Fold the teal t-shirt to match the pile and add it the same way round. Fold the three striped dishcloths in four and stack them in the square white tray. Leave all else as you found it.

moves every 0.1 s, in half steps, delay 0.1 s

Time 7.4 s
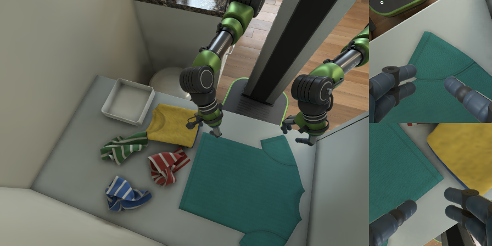C568 R514672313500600500445500583033t500474645i512525646m488525646e547611402 L591674306500600500559500419034t500526645i512475646m488475646e649614371

R508502504498552502500 L509498512498532502500
R510504505500550502500 L511500513498530500500
R508504504500550502500 L509498514498530500500
R508504506500550500500 L511500513500530500500
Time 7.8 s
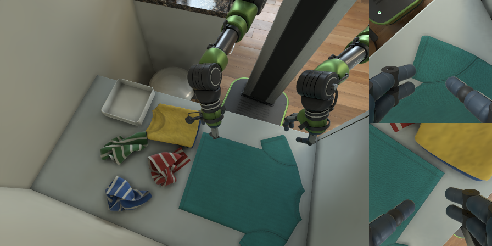C568 R515673314500600500469500595035t500473645i512525647m488525647e550612406 L592674307500600500545500411035t500527645i512475647m488475647e654615374

R508504504498550500500 L509498512500532500500
R508504504498548500500 L509500512500530500500
R508504504498546500500 L509498510500528500500
R506502504500536500500 L509500510500522500500
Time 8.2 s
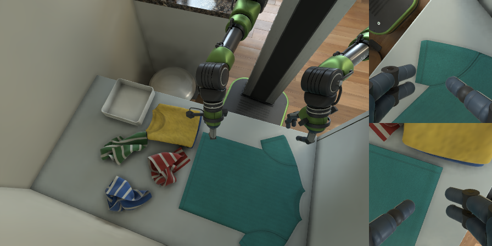C568 R516674314500600500496500600035t500473645i512525647m488525647e553613409 L593674309500600500529500404035t500527645i512475647m488475647e657615377

R506500504500526500500 L506498508500516500500
R504500504500516500500 L504500504500510500500
L502498502
hold
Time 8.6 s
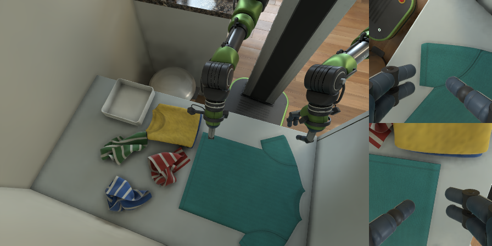C568 R516674314500600500510500599035t500473645i512525647m488525647e554614411 L594674310500600500521500402035t500527645i512475647m488475647e660615379

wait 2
R502500502 L502500502
R502506502e500508498 L502508502e500508500
R502520500e500522498 L502522502e500522500
R502538500e500538498 L500540502e500540500
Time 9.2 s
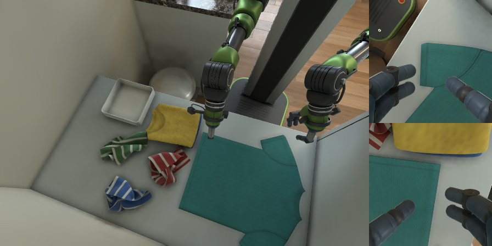C568 R516674315500600500511500599035t500473645i512525647m488525647e554614411 L594675310500600500520500402035t500527645i512475647m488475647e660616379

R500556500e500550498 L500556502e500552500
R500568502e500556498 L500568502e500558500
R500566502e500558498 L500566500e500558500
R502564502e500558498 L502564500e500558500
